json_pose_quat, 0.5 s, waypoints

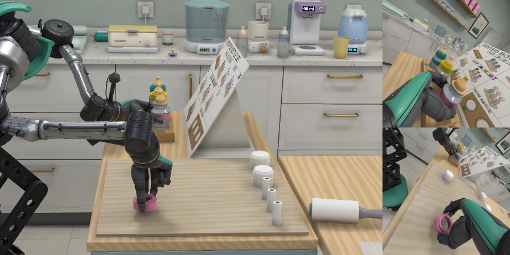R 147 -622 45, 0 -1 -100, 73 68 0, 44, tips 14 18 124, 24 77 125, 6 76 125, -10 40 58, -21 41 53. L 470 -187 66, 80 -48 -36, -52 -86 -1, 52, tips 15 -13 124, 24 -80 126, 6 -80 126, -10 -40 66, -21 -39 60. Base. Camera -542 -1703 642, 57 76 -32, 80 -59 2
{"right": {"position": [0.147, -0.622, 0.045], "rotation": [0.003, 0.399, 0.917, -0.002], "gripper": 0.044, "thumb": [0.014, 0.018, 0.124], "index": [0.024, 0.077, 0.125], "middle": [0.006, 0.076, 0.125], "ring": [-0.010, 0.040, 0.058], "little": [-0.021, 0.041, 0.053]}, "left": {"position": [0.470, -0.187, 0.066], "rotation": [0.149, 0.795, -0.223, 0.545], "gripper": 0.052, "thumb": [0.015, -0.013, 0.124], "index": [0.024, -0.080, 0.126], "middle": [0.006, -0.080, 0.126], "ring": [-0.010, -0.040, 0.066], "little": [-0.021, -0.039, 0.060]}, "base": [0.000, 0.000, 0.000]}

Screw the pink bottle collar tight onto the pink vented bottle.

{"right": {"position": [0.217, -0.531, 0.085], "rotation": [0.003, 0.230, 0.973, -0.001], "gripper": 0.030, "thumb": [0.016, 0.043, 0.118], "index": [0.022, 0.064, 0.123], "middle": [0.006, 0.064, 0.122], "little": [-0.021, 0.041, 0.051]}, "left": {"rotation": [0.150, 0.796, -0.221, 0.543], "gripper": 0.035, "thumb": [0.017, -0.040, 0.119], "index": [0.023, -0.067, 0.124], "middle": [0.006, -0.068, 0.122], "ring": [-0.010, -0.040, 0.061], "little": [-0.020, -0.039, 0.055]}}
